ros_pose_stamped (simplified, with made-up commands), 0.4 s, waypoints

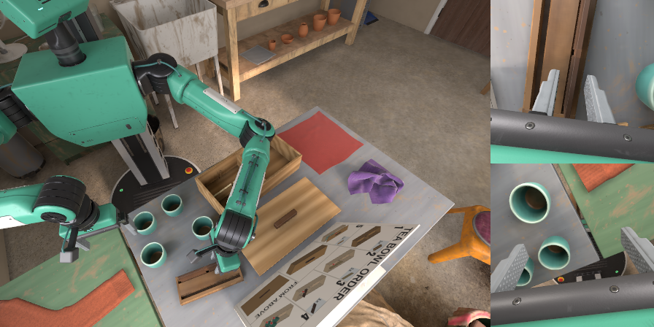R 569 5 172, 0 0 -100, 0 -100 0, 110. L 692 247 58, -1 -31 -95, -100 -1 1, 30. Base. Camera 918 275 800, -58 18 -80, 33 94 -3
right_pose: {position: {x: 0.5694, y: 0.0046, z: 0.1720}, orientation: {x: 1.000, y: 0.000, z: -0.001, w: 0.001}}
right_gripper: {position: 0.1100}
left_pose: {position: {x: 0.6924, y: 0.2467, z: 0.0581}, orientation: {x: 0.703, y: -0.693, z: 0.109, w: 0.115}}
left_gripper: {position: 0.0303}
base: {forward: 0.0000, left: 0.0000, turn_left: 0.000}

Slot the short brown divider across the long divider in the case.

right_pose: {position: {x: 0.5691, y: 0.0048, z: 0.1723}, orientation: {x: 1.000, y: 0.000, z: -0.001, w: 0.001}}
left_pose: {position: {x: 0.6918, y: 0.2418, z: 0.0415}, orientation: {x: 0.703, y: -0.693, z: 0.109, w: 0.114}}
